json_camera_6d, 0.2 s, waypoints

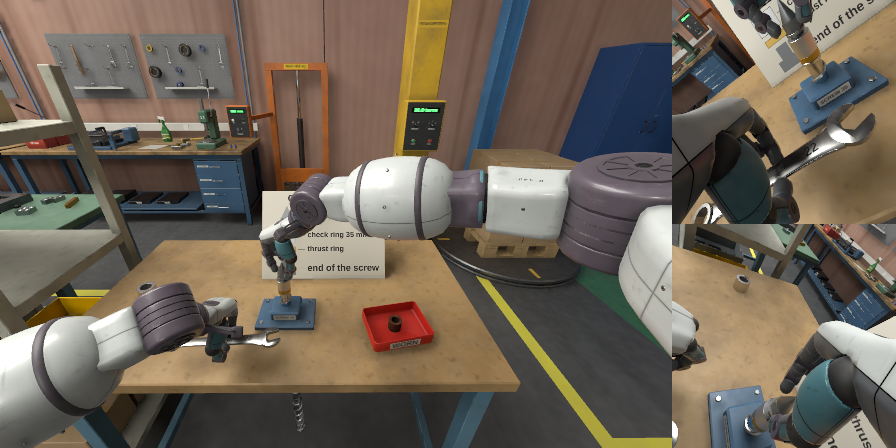R -143 119 694, 1 88 47, -78 -29 56, 16, tips 21 33 153, 23 84 155, 8 55 92. L -256 282 622, -5 87 48, 6 49 -87, 6, tips 25 -39 132, 26 -77 135, 9 -55 79. Base. Camera 592, 0 -88 -47
{"right": {"position": [-0.143, 0.119, 0.694], "rotation": [-0.629, 0.373, -0.683, -0.778, -0.293, 0.556], "gripper": 0.016, "thumb": [0.021, 0.033, 0.153], "index": [0.023, 0.084, 0.155], "middle": [0.008, 0.055, 0.092]}, "left": {"position": [-0.256, 0.282, 0.622], "rotation": [0.997, 0.018, 0.079, 0.060, 0.487, -0.871], "gripper": 0.006, "thumb": [0.025, -0.039, 0.132], "index": [0.026, -0.077, 0.135], "middle": [0.009, -0.055, 0.079]}, "base": [0.000, 0.000, 0.000]}

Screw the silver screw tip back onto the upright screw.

{"right": {"position": [-0.141, 0.119, 0.694], "rotation": [-0.389, 0.427, -0.817, -0.921, -0.185, 0.342], "gripper": 0.016, "thumb": [0.021, 0.033, 0.153], "index": [0.023, 0.084, 0.155], "middle": [0.008, 0.055, 0.092]}, "left": {"position": [-0.255, 0.281, 0.623], "rotation": [0.998, 0.024, 0.066, 0.046, 0.489, -0.871], "gripper": 0.000, "thumb": [0.026, -0.049, 0.128], "index": [0.028, -0.067, 0.130], "middle": [0.009, -0.055, 0.079]}, "base": [0.000, 0.000, 0.000]}
